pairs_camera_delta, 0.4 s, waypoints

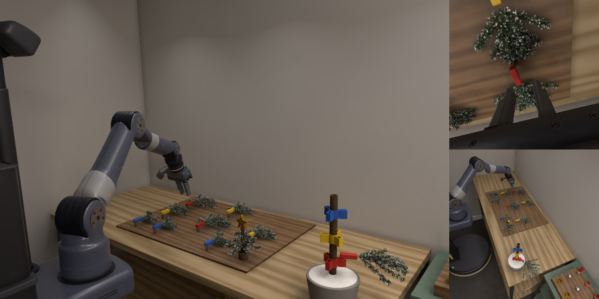R -179 194 1743, 24 87 43, -78 -9 62, 30. Base. Camera 590, -4 -98 -18

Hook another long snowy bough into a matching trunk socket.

position x=+26 y=+50 z=+15 rotation rx=+0.3 ry=+0.6 rz=+0.0 | base forward=+0 left=+1 turn_left=+0.0
